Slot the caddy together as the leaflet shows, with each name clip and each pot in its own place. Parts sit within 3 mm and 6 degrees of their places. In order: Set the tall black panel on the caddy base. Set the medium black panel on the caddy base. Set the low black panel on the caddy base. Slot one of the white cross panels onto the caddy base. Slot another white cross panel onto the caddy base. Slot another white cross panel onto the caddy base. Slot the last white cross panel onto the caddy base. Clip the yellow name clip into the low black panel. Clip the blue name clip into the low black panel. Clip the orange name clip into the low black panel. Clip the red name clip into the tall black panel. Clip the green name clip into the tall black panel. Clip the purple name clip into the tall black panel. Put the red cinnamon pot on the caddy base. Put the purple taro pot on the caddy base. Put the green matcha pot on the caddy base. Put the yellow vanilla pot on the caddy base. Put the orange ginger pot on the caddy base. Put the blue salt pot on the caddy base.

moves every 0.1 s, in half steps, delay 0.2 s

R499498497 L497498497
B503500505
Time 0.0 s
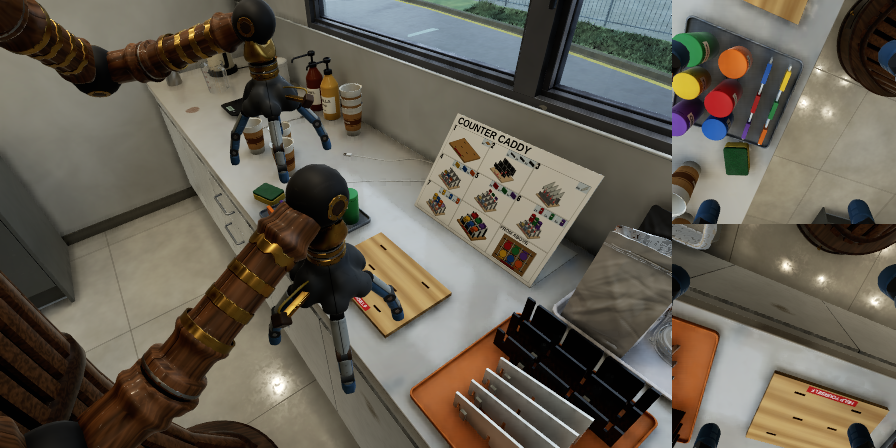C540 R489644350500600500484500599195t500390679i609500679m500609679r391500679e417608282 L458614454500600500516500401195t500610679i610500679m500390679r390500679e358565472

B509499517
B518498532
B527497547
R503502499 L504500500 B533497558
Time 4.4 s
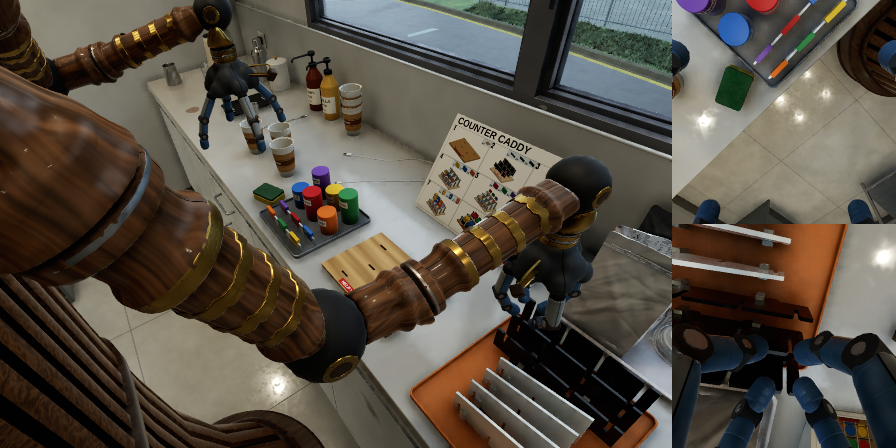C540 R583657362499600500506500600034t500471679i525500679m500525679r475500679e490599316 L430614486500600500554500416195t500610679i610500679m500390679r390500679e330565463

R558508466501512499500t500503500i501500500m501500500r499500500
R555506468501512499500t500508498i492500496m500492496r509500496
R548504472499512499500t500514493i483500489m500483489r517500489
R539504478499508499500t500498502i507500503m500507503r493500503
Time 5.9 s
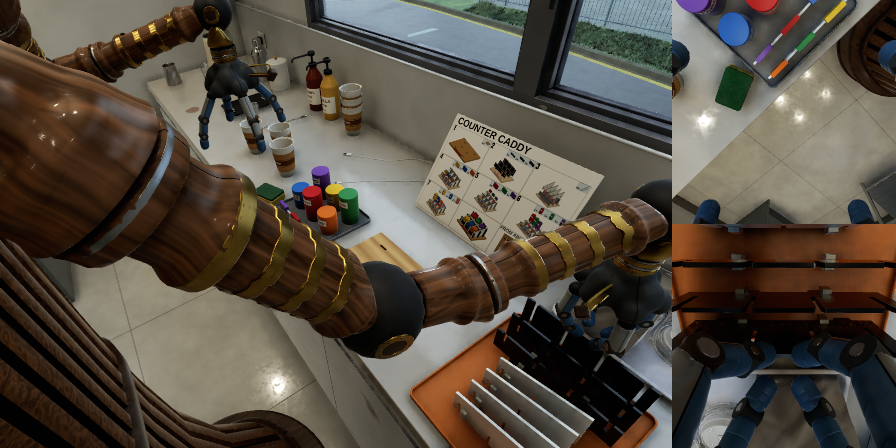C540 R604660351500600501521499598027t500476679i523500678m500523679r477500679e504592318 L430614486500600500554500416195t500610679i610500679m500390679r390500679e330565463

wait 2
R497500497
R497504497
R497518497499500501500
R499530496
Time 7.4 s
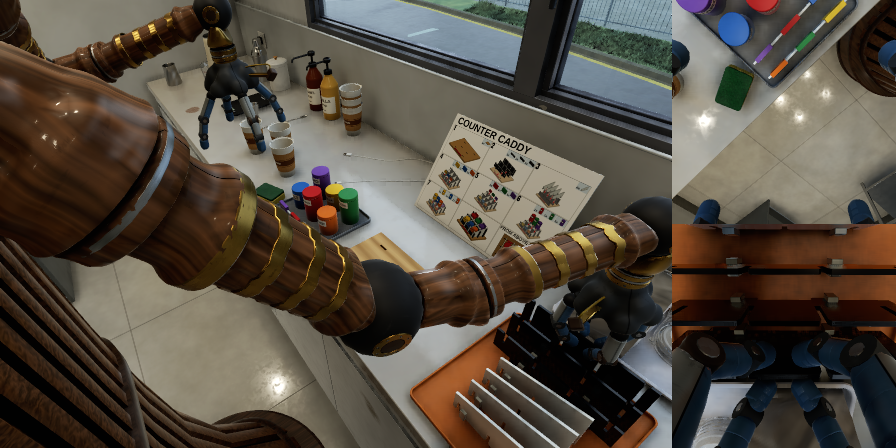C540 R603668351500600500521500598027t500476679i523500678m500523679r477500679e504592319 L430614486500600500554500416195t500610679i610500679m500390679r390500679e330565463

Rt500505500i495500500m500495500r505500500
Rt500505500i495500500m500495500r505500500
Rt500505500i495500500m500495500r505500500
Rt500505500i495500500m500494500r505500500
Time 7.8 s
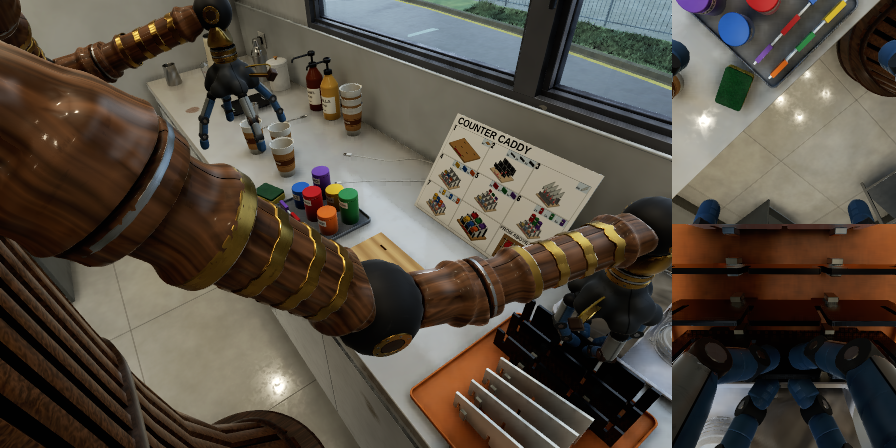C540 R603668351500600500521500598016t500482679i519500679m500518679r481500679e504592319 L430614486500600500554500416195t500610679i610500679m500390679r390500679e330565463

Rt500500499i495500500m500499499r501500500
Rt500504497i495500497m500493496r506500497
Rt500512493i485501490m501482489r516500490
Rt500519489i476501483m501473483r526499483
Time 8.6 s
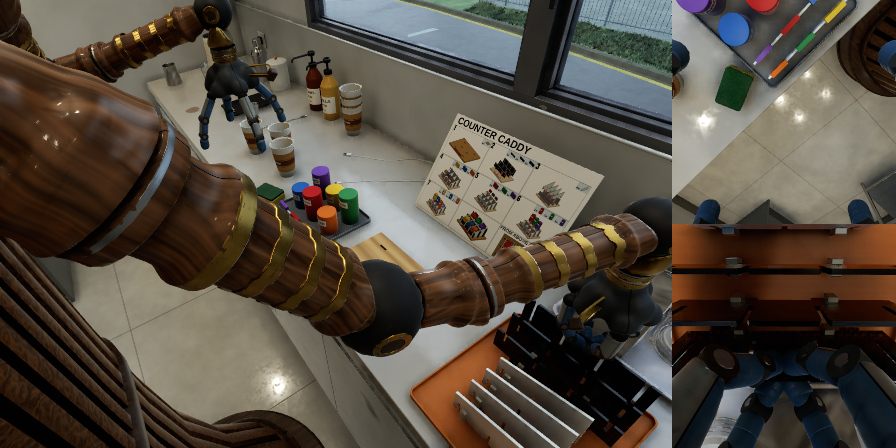C540 R603668351500600500521500598005t500488678i511499677m498512678r487501678e504592319 L430614486500600500554500416195t500610679i610500679m500390679r390500679e330565463

R496438501501500499500
R488420508
R468420524501500499500
R450428543502500496500
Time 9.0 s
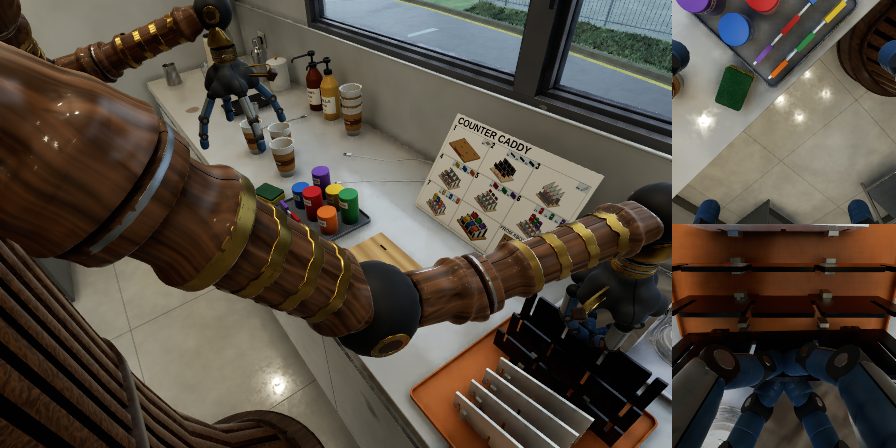C540 R603660351501600500521499598004t500488678i511499677m498512678r487501678e503592319 L430614486500600500554500416195t500610679i610500679m500390679r390500679e330565463

R437444555502500496500i477504484r526496482
R428458561503500497500
R424470565504500496500
R424478568504500496500
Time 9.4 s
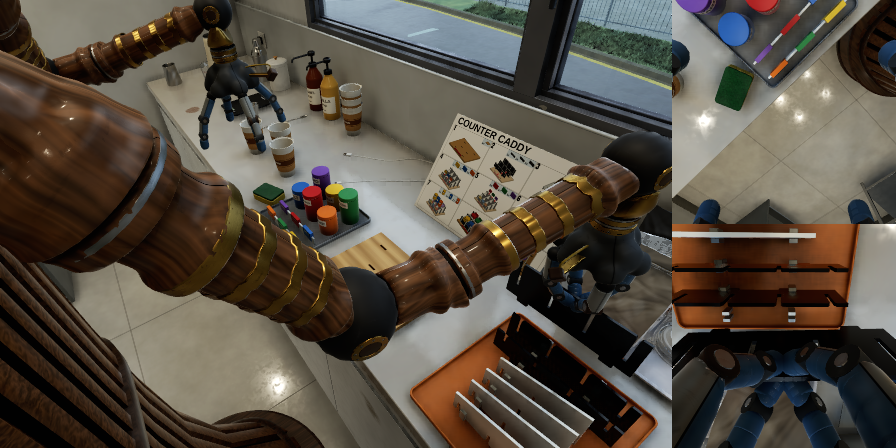C540 R593644360504600502521497598004t500488678i511499677m498512678r487501678e495596320 L430614486500600500554500416195t500610679i610500679m500390679r390500679e330565463

R422484569504500496500m504473482r526495482
R421490567504500496500
R421494567506500495500 L499498496
R421500567506500495500
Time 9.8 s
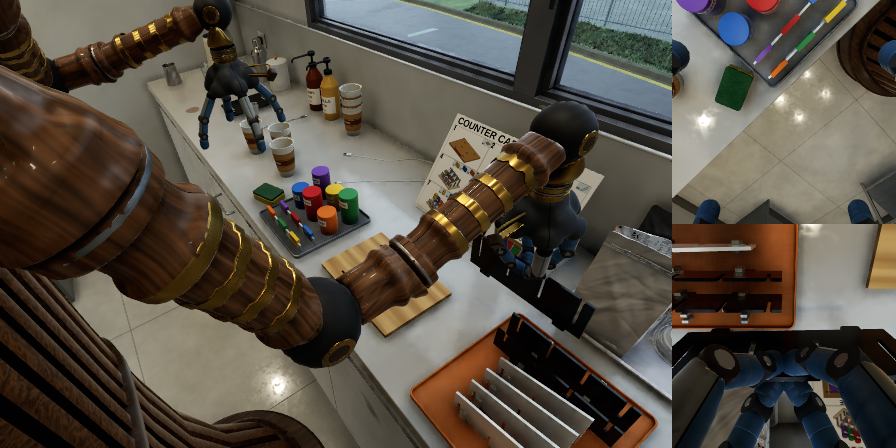C540 R576639375508600505521494598004t500488678i511499677m499512678r487501678e485600320 L430614486500600500554500416195t500610679i610500679m500390679r390500679e330565463

R421504567503500494500t499518488i477505484m504473481r526494481
R422506569503500494500
R424512568506500495500
R422516566506498495500
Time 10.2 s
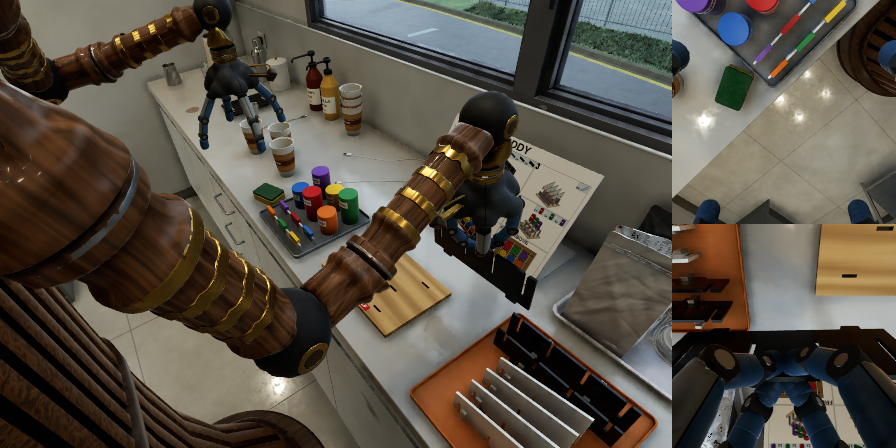C540 R559639391513599507521490597004t500488678i511499677m499512678r487501678e476603319 L430614486500600500554500416195t500610679i610500679m500390679r390500679e330565463

R424522565506498495500t499518489r526493482
R425528563506500495500
R427536562506500495500
R431544558505500493500
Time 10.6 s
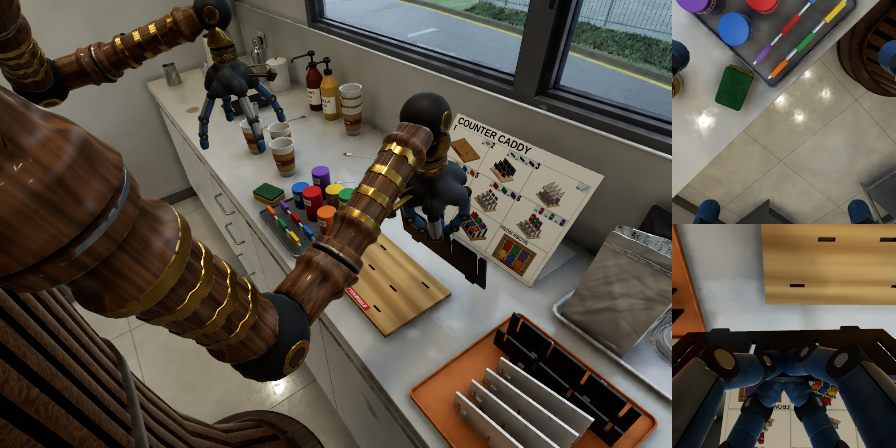C540 R542643406518598511520486597004t500488678i511499677m499512678r487501677e469605319 L430614486500600500554500416195t500610679i610500679m500390679r390500679e330565463

R443556547
R455560536503498497500t499518488i477506484m505473481r526492481
R475554520
R488542505504500499500
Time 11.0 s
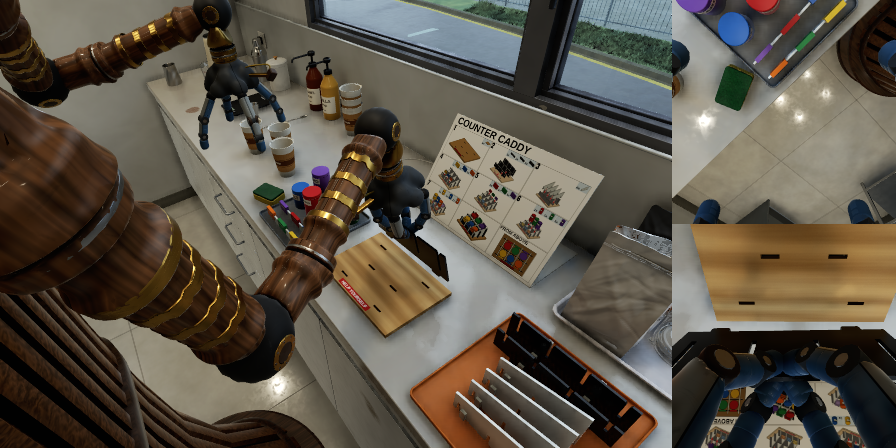C540 R526655421522597513520483597004t500488678i511499677m499512678r487501678e464605320 L430614486500600500554500416195t500610679i610500679m500390679r390500679e330565463

R496522498
hold
Rt499518489i477507485m506473482r526491482
Rt499518489
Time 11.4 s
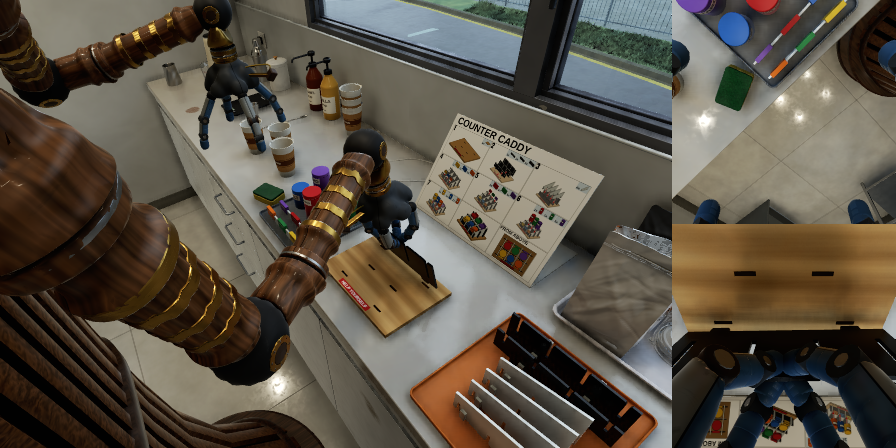C540 R523663423523596514519481596004t500488678i511499677m499512678r487501677e463606319 L430614486500600500554500416195t500610679i610500679m500390679r390500679e330565463

Rt499518488m506473481
Rt499519488r526490481
Rt499519488
R500496497t499519488i477508484
Rt499519488
R500496497t499519488
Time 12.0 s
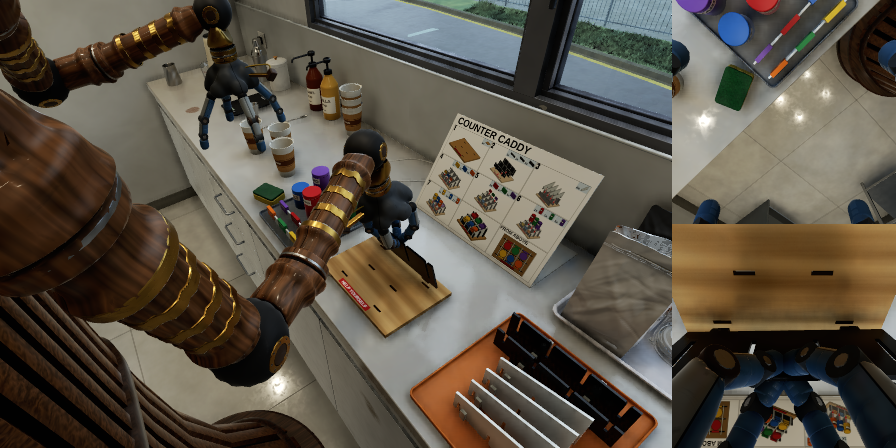C540 R523663423523596515519481596004t500488678i512499677m499512678r487501678e463606318 L430614486500600500554500416195t500610679i610500679m500390679r390500679e330565463

Rt499519488m507473481
Rt499519488r526489481
R499500496t498519488
R499504493503502497500t498519488
R499508493t498519488
R499512496501502499500t498519488i477509484
R497514497t498519488
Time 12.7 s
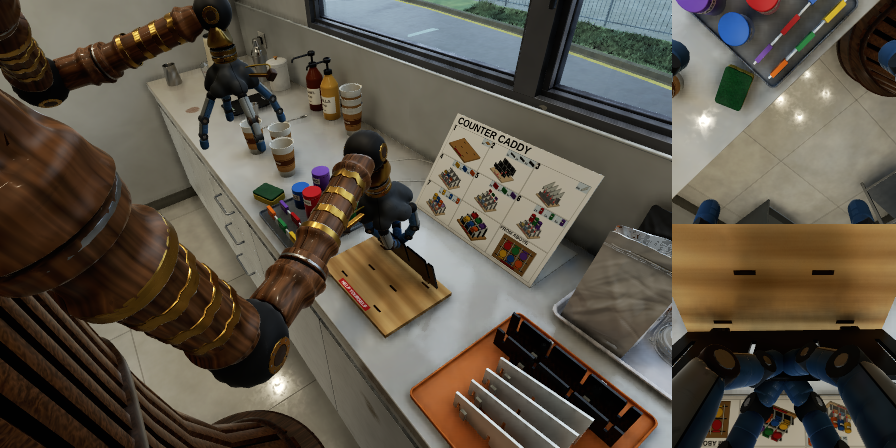C540 R523663423524596515520480596004t500488678i512499677m499512678r487501678e462606317 L430614486500600500554500416195t500610679i610500679m500390679r390500679e330565463

R499510499t498519488r526488481
R496506496t498519488
R492502491t498519488
R497500494497500506500t498519488m508473481
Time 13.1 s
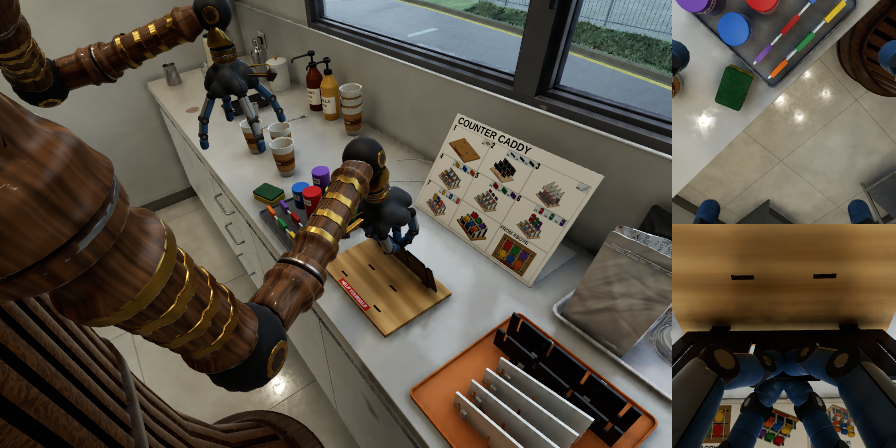C540 R523666423525596515520479596004t500488678i512499677m499512678r487501678e462606317 L430614486500600500554500416195t500610679i610500679m500390679r390500679e330565463

R513496505491500517500t498519488
R526496514485500525500t498519488
R532500517482500528500t498519487e549458588
R528502515486500523500t498519487i477510484r526487481
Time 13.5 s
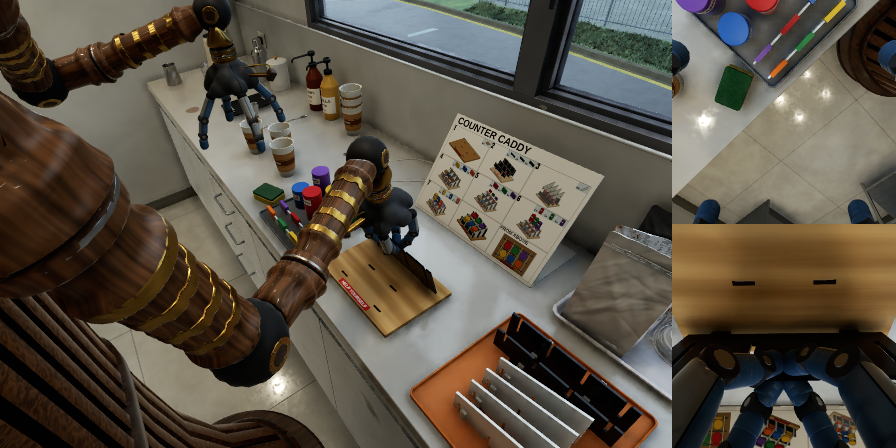C540 R523666423519597512521484596004t500488678i512499677m499512678r487501678e464605320 L430614486500600500554500416195t500610679i610500679m500390679r390500679e330565463

R517506509491500517500t498519488
R510504502495500507500t498519488
R503500497t498519488
R499502496t498519488
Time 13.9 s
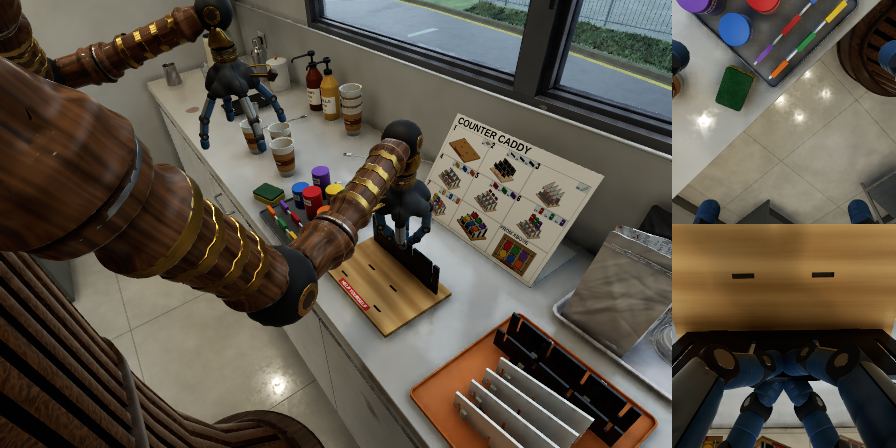C540 R529668426502600501523498597004t500488678i512499677m499512678r487501678e473598335 L430615486500600500554500416195t500610679i610500679m500390679r390500679e330565463

Rt498519488
Rt498519488i478510485r526486481
Rt498519488m509473481
Rt498519488
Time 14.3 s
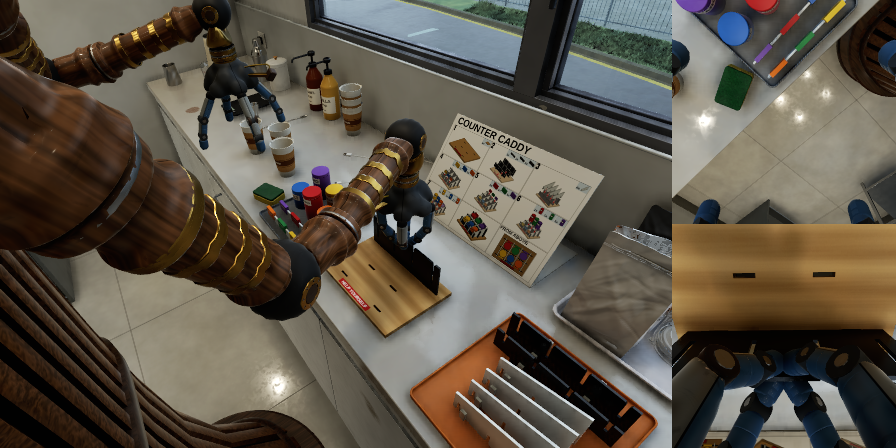C540 R529668426502600501523499597004t500488678i512499677m499512678r487501678e474597336 L430614486500600500554500416195t500610679i610500679m500390679r390500679e330565463

Rt499510494i488504493m504486492r514496492
Rt500501500i499500500m500499500r501500500
R499500496t500499500i501500500m500501500r499500500
R499500496t500498500i502500500m500501500r499499500
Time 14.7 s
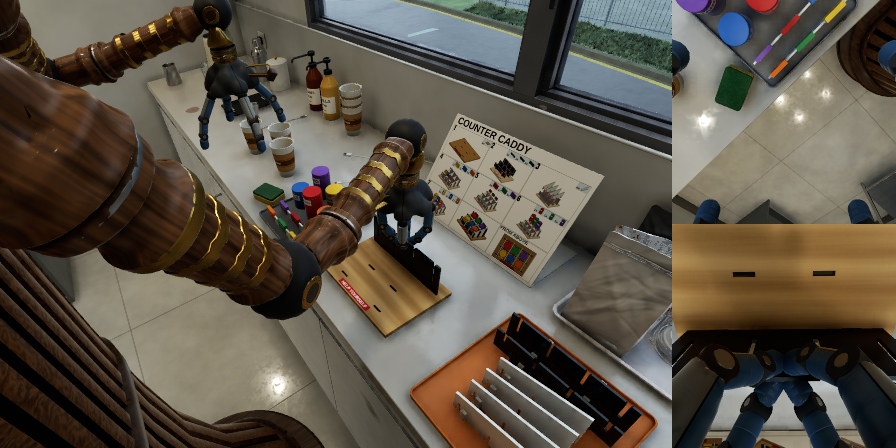C540 R529668426502600501523499597005t500487678i512499677m499512678r487501678e474597336 L430614486500600500554500416195t500610679i610500679m500390679r390500679e330565463

R499500496t500498499i502501499m501501499r499499499
R499498496t500498499i503501499m501502499r498499499
R500488497t500492500i509501501m502509500r492499500
R500472497t500491500i511502501m502511499r490498500
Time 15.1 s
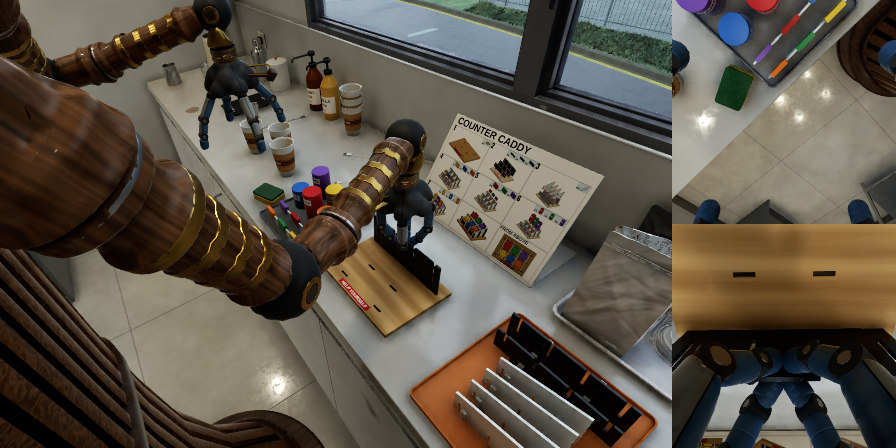C540 R529668426502600501523499597010t500485678i514498677m498515679r485502678e474597336 L430614486500600500554500416195t500610679i610500679m500390679r390500679e330565463

R508458485t500493501i507501502m501508501r493499501
R524452464t500498501m500503501r498500501
R545458442r500500501
R558472425499500501500m500499500
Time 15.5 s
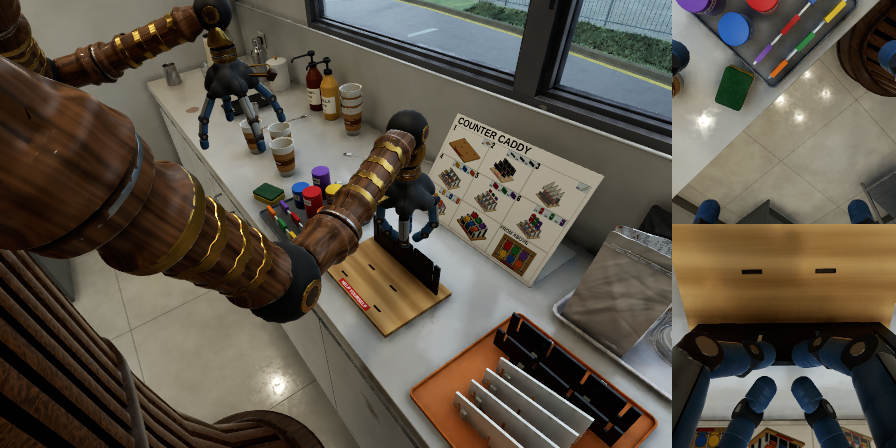C540 R530661424502600501523498597028t500476678i524500678m500524678r476500678e473597335 L430614486500600500554500416195t500610679i610500679m500390679r390500679e330565463

R566488415
R567496414
R567498414
R565502414
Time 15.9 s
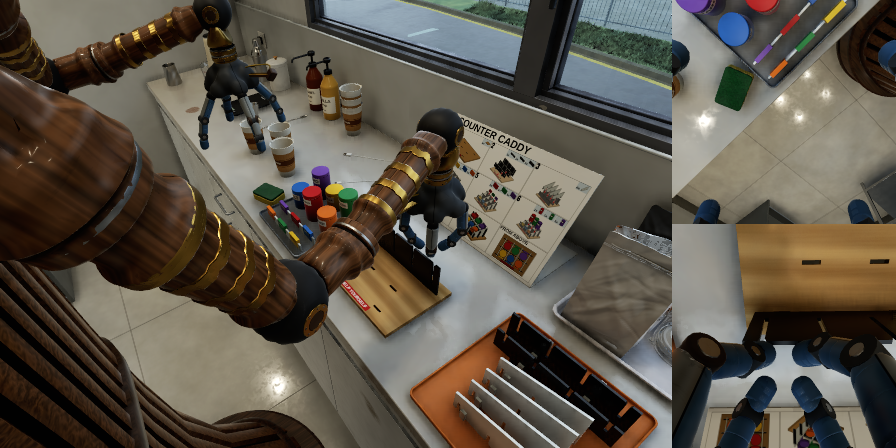C540 R546656406501600501523499597028t500476679i524500679m500524679r476500679e477600327 L430614486500600500554500416195t500610679i610500679m500390679r390500679e330565463

R565504414
R565508414499500501500
R567510414
R567510414
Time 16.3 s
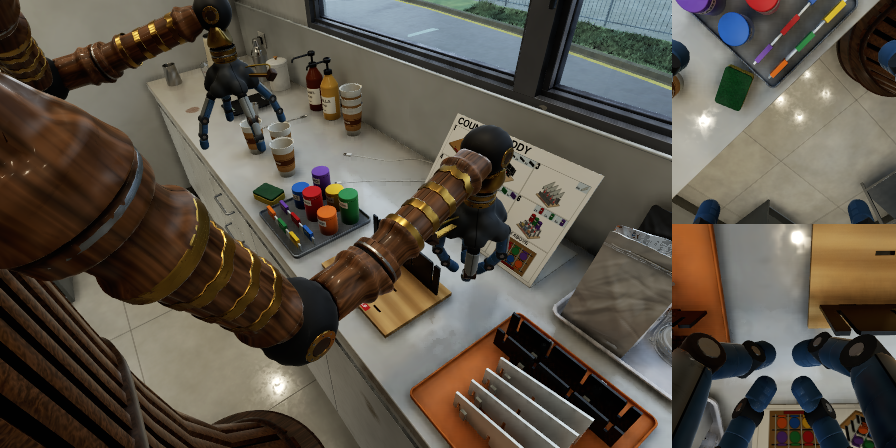C540 R559657389501600501523499597028t500476679i524500679m500524679r476500679e479601322 L430614486500600500554500416195t500610679i610500679m500390679r390500679e330565463

R566510415
R565510414
R565512414
R565514414499498499500
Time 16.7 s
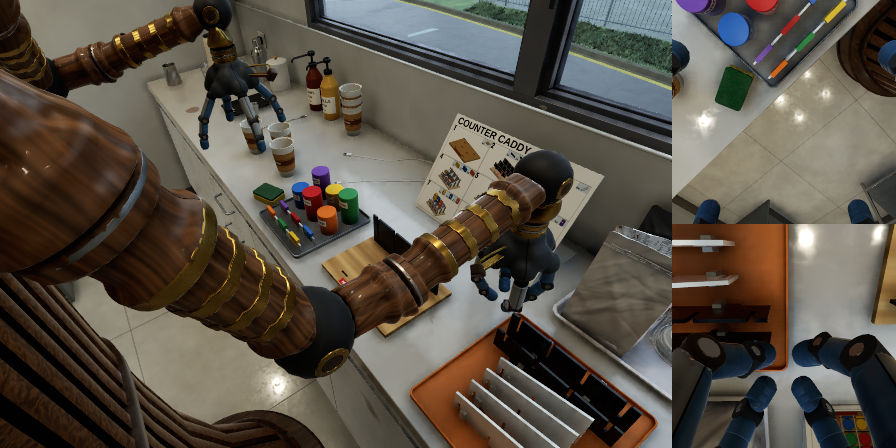C540 R574660371500600501522499597028t500476679i524500679m500524679r476500679e484601318 L430614486500600500554500416195t500610679i610500679m500390679r390500679e330565463

R561514419
R557512426
R547510438
R532508455
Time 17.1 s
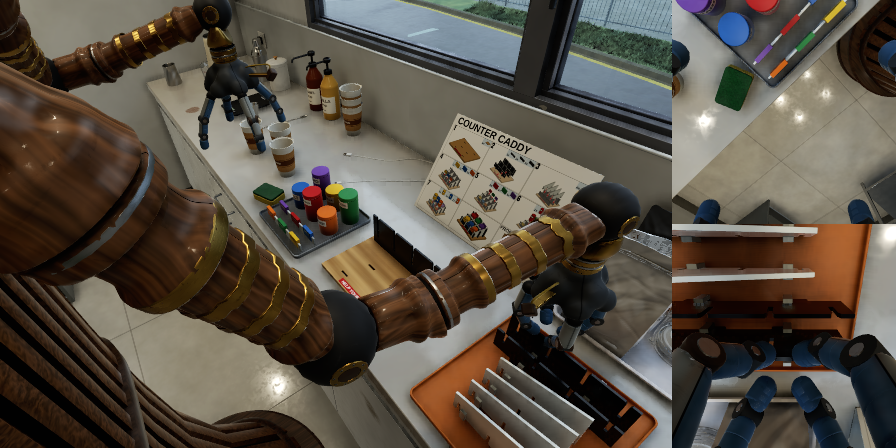C540 R588663353500600500521500598028t500476679i524500679m500524679r476500679e490599314 L430614486500600500554500416195t500610679i610500679m500390679r390500679e330565463

R517504474
R506498489
hold
hold
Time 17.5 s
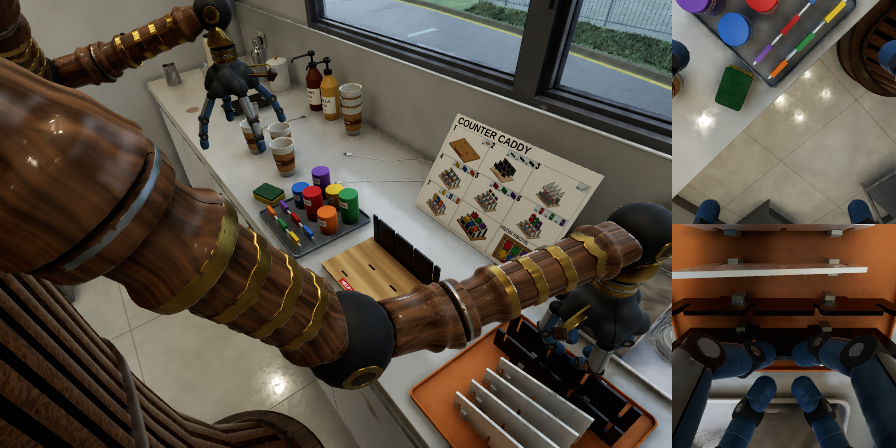C540 R595665345500600500521500598028t500476679i524500679m500524679r476500679e495598313 L430614486500600500554500416195t500610679i610500679m500390679r390500679e330565463

hold
hold
R499504499
R499508499501500501500
R499520499e502498509
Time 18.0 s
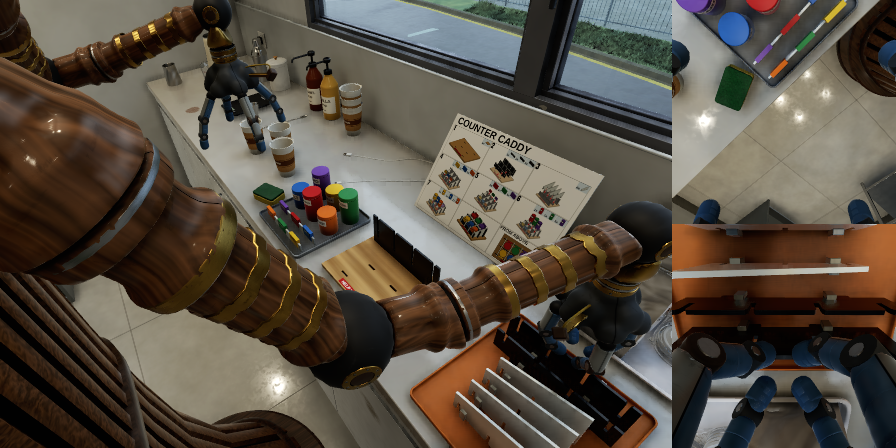C540 R595665345501600500522500598028t500476679i524500679m500524679r476500679e495598313 L430614486500600500554500416195t500610679i610500679m500390679r390500679e330565463

R500532497e502498509
R497532497
R499522496
R499512496
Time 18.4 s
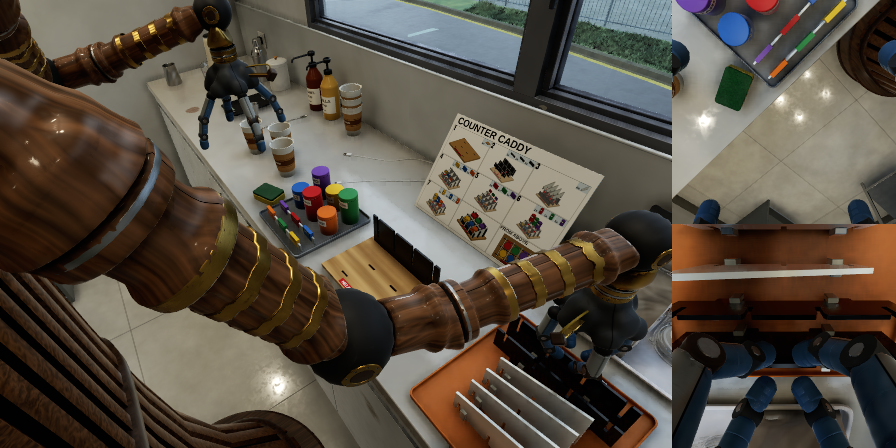C540 R595669345500600500522500598028t500476679i524500679m500524679r476500679e495598314 L430614486500600500554500416195t500610679i610500679m500390679r390500679e330565463

hold
R499498499
hold
hold
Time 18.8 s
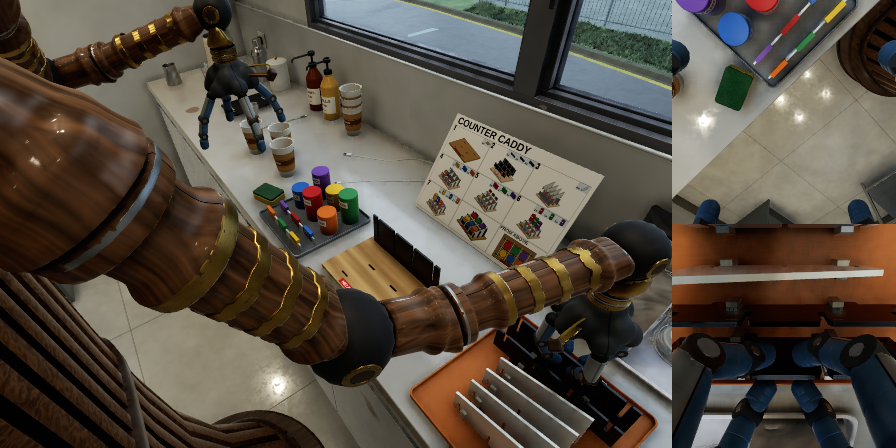C540 R595673345500600500522500598028t500476679i524500679m500524679r476500679e495598313 L430614486500600500554500416195t500610679i610500679m500390679r390500679e330565463

hold
Rt500505500i495500500m500495500r505500500
hold
Rt500505500i495500500m500495500r505500500
Rt500505500i494500500m500494500r506500500
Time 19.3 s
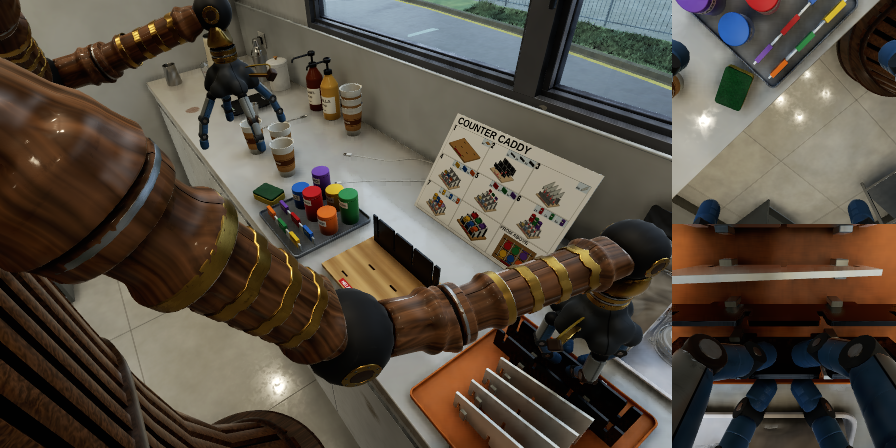C540 R595672345500600500522500598021t500480679i521500679m500521679r479500679e495598313 L430614486500600500554500416195t500610679i610500679m500390679r390500679e330565463

Rt500505500i494500500m500495500r506500500
Rt500506500i494500500m500494500r506500500
Rt500501499i494500499m500494499r502500499
Rt500505497i493500496m501492496r508499496
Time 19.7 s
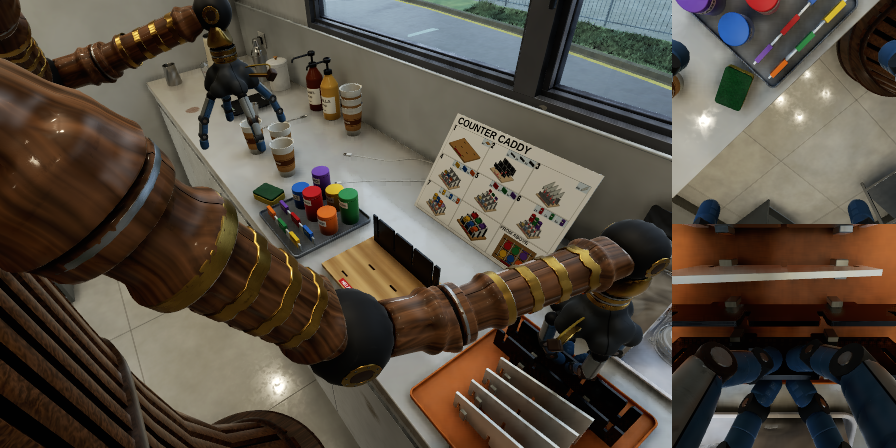C540 R595672345500600500522500598012t500485679i516500680m500516680r484500680e495598313 L430614486500600500554500416195t500610679i610500679m500390679r390500679e330565463

Rt500512492i483501488m501482488r519499488
Rt500519488i474501481m501474481r528499481
R500488497t500520487i473502481m502474481r528499480
R500470497t500518488i475503483r527498481
R499446499m502475483r526497482
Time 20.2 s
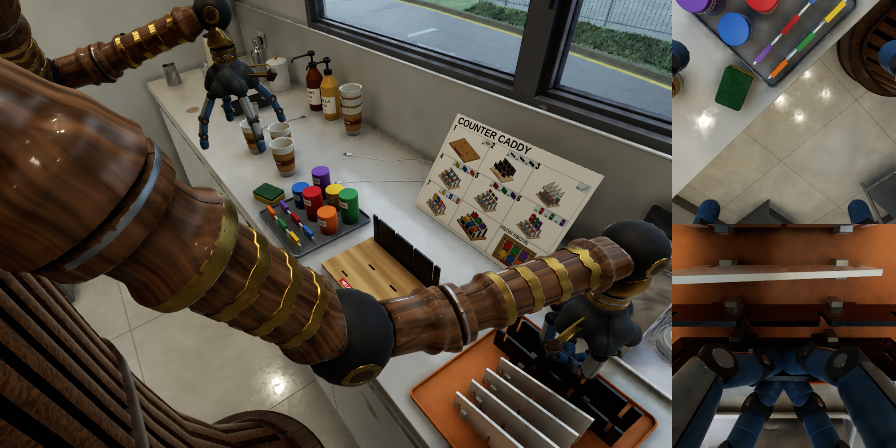C540 R595673345500600500522500598006t500487678i512498677m499512678r487501678e495598313 L430614486500600500554500416195t500610679i610500679m500390679r390500679e330565463

R494422500t500518489
R484410509501500499500
R468408524
R450418538503500497500
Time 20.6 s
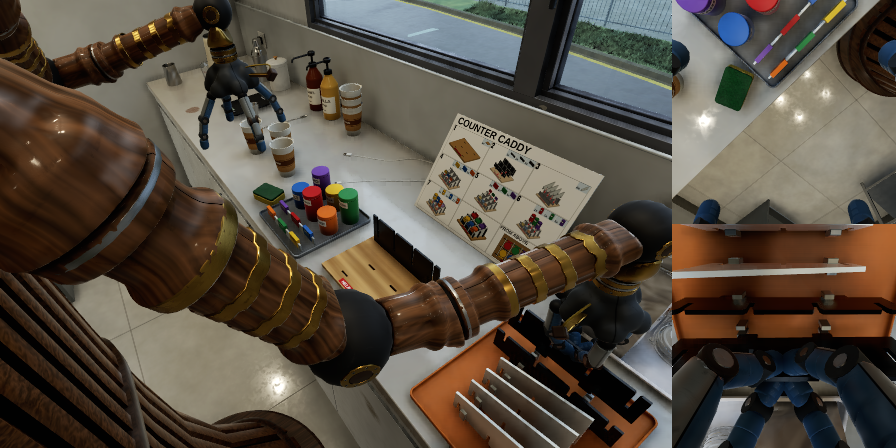C540 R594661345500600500522500598005t500488677i511498677m499512678r488501678e494598313 L430614486500600500554500416195t500610679i610500679m500390679r390500679e330565463

R434434550503500497500
R423454558503500497500i476504484m503475483r526496482
R417472563503500494500
R415484564503500494500
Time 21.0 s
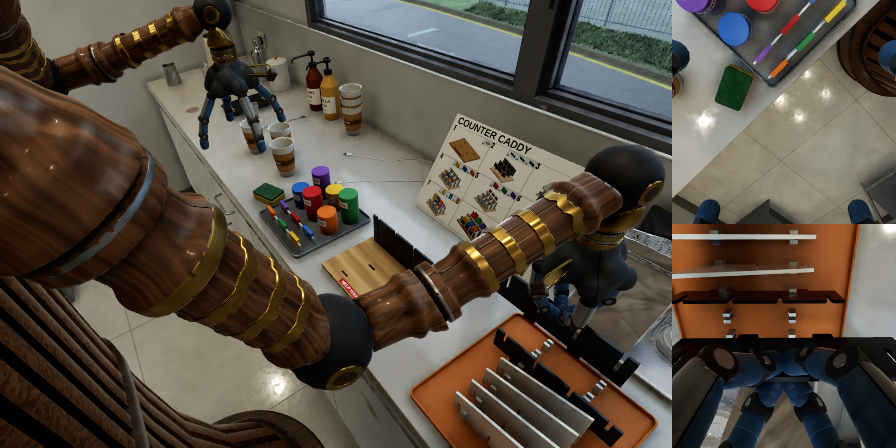C540 R582642355504600503522496598005t500488678i511498677m499512678r488501678e485602314 L430614486500600500554500416195t500610679i610500679m500390679r390500679e330565463

R414494566504500496500
R415502567506500495500i476505484r526495482
R415508567506500495500
R415514564504500496500
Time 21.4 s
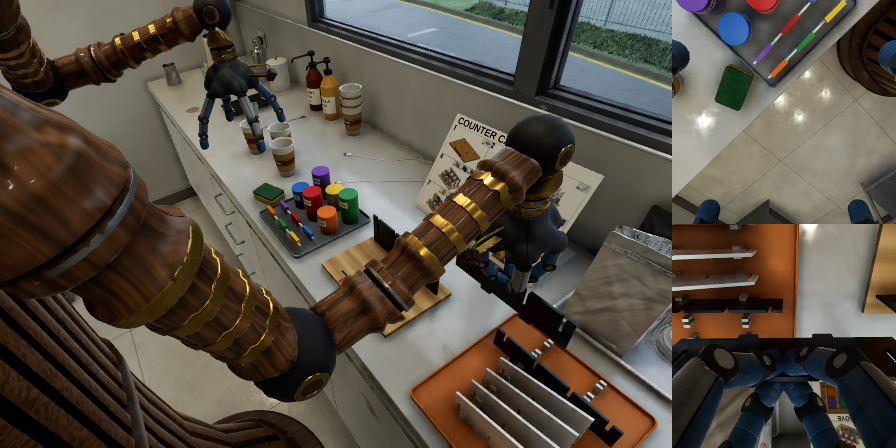C540 R566639368509600505522493597005t500488678i511498677m499512678r488501678e477605312 L430614486500600500554500416195t500610679i610500679m500390679r390500679e330565463

R417518563506498495500
R417522563506498495500r526494482
R417524563506500495500
R417528563506500495500
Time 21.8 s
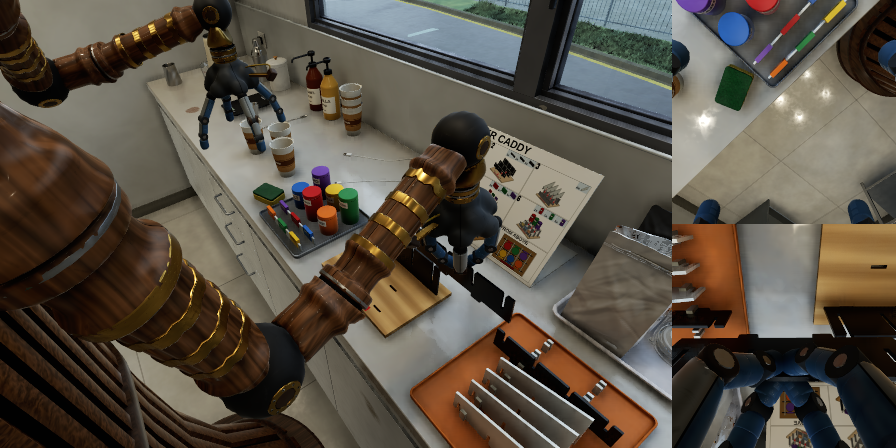C540 R547643384514599508521489597005t500488678i511498677m499512678r488501678e467607309 L430614486500600500554500416195t500610679i610500679m500390679r390500679e330565463

R418534562506500495500
R422538560506500495500i476506484m504475483r526493482
R424544559506498495500
R427550554503498494500
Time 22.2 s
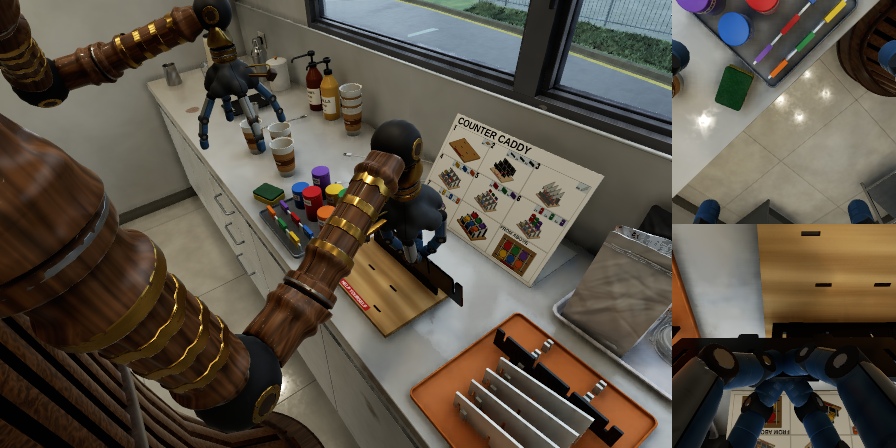C540 R527650400519598512521484597005t500488678i511498677m499512678r488501678e459609306 L430614486500600500554500416195t500610679i610500679m500390679r390500679e330565463

R436552545503500494500
R453548535504500496500
R472542517t499518488i476507484r526492481
R487528507
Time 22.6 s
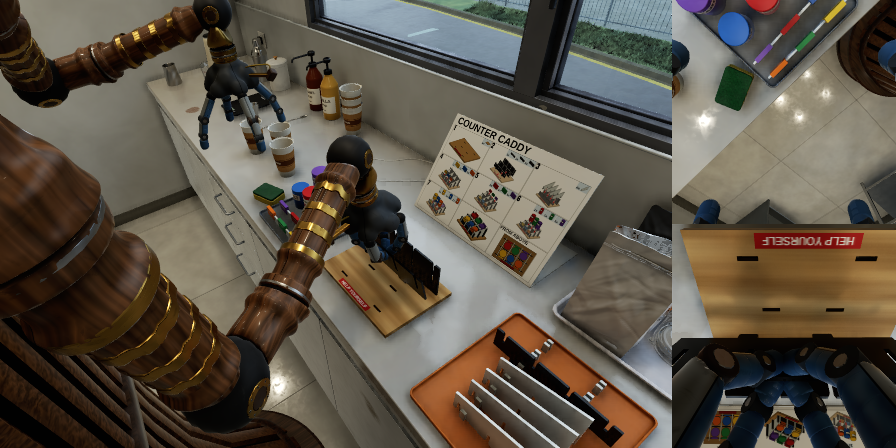C540 R513660411523597513520482596005t500488678i511498677m499512678r488501678e457609306 L430614486500600500554500416195t500610679i610500679m500390679r390500679e330565463

hold
R500500497
Rt499518489r526491482
hold
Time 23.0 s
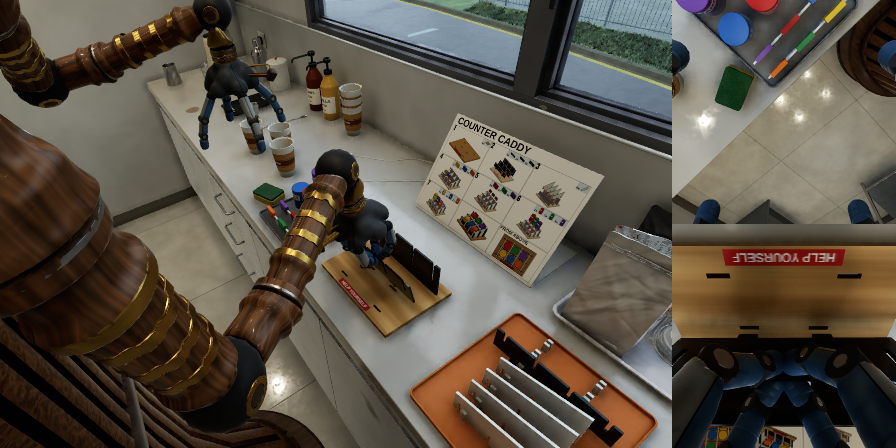C540 R509667414523596514519481596005t500488678i511499677m499512678r488501678e456609306 L430614486500600500554500416195t500610679i610500679m500390679r390500679e330565463

R499500499501500499500
R499504499500502497500
R500510497500504497500t499518488i477508484m505475482r526490481
R500514497
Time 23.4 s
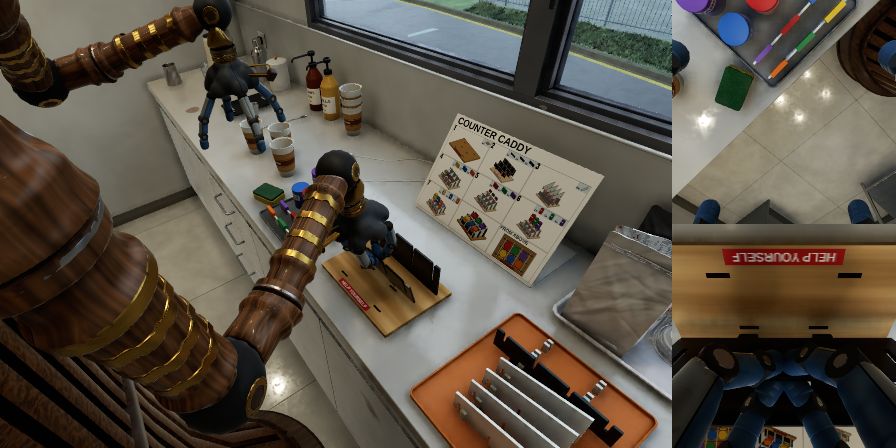C540 R509667414523596515519480596005t500488678i511499677m499512678r488501678e456609306 L430614486500600500554500416195t500610679i610500679m500390679r390500679e330565463

R499514496
R500508497
R497504494
R493502493
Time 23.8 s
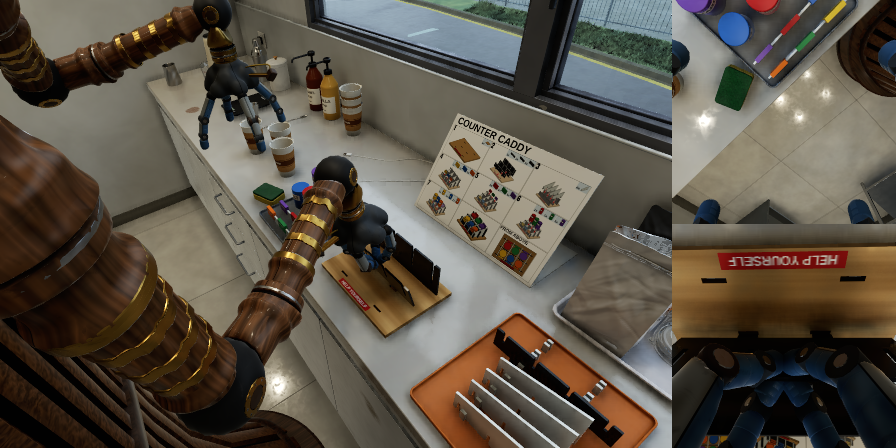C540 R509671414525596514521480596005t500488678i511499677m499512677r488501678e456609306 L430614486500600500554500416195t500610679i610500679m500390679r390500679e330565463

R496500496497500506500t499518488i477509484r526489481
R511498503488500516500t499518488m506475482
R522498512485500525500t499518488m506475483r526489482
R526500514483500529500t499518488
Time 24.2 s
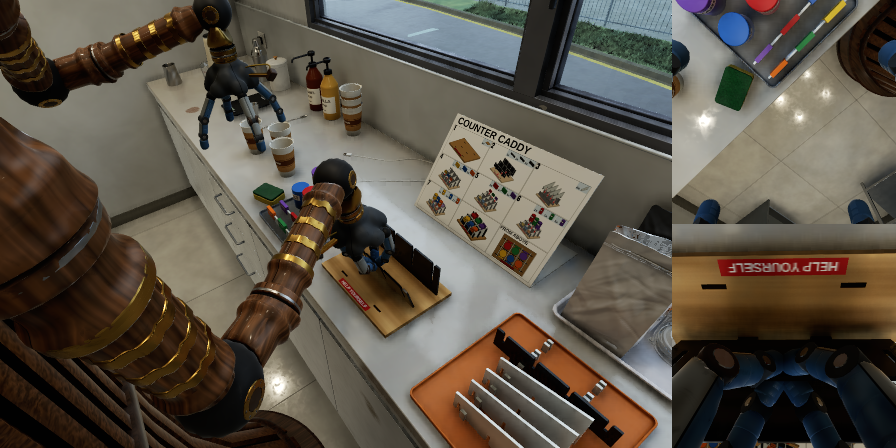C540 R509671414523596513521482596005t500488678i511499677m499512677r488501678e456609306 L430614486500600500554500416195t500610679i610500679m500390679r390500679e330565463

R522504512485500525500t499518488
R515506508491500517500t499518488i477510484r526488482
R507504502497500508500t499518488
R502502496t499518488
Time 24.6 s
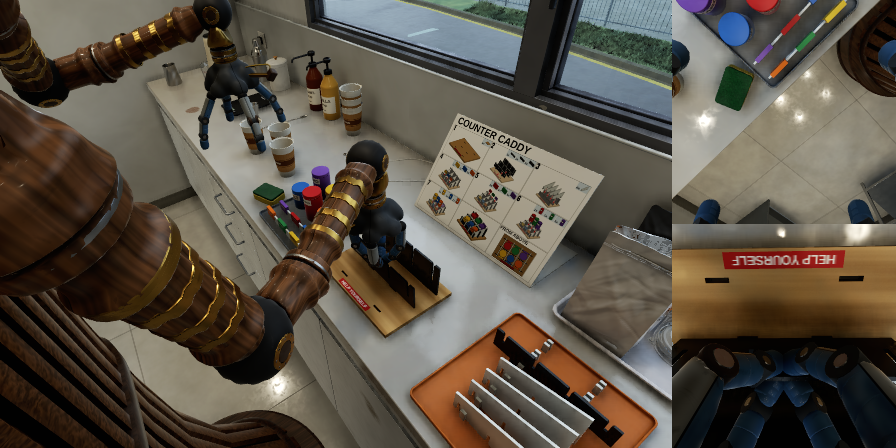C540 R513672416505600501523497597005t500488678i511499677m499512677r488501678e465605320 L430614486500600500554500416195t500610679i610500679m500390679r390500679e330565463

R499502496t499518488r526488481
Rt499518488
Rt499518488r526487481
Rt498518488
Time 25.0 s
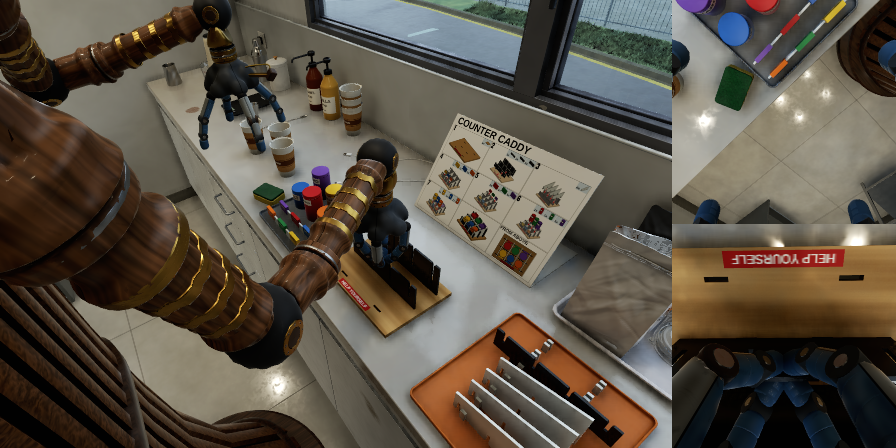C540 R514673417501600500523500597004t500488678i511499677m499512677r488501678e467604323 L430614486500600500554500416195t500610679i610500679m500390679r390500679e330565463

Rt498518488
R500502497500500500500t499510495i488504493m504487492r514496492
Rt500501500i499500500m500499500r501500500
R499500496t500499500i501500500m500501500r499500500
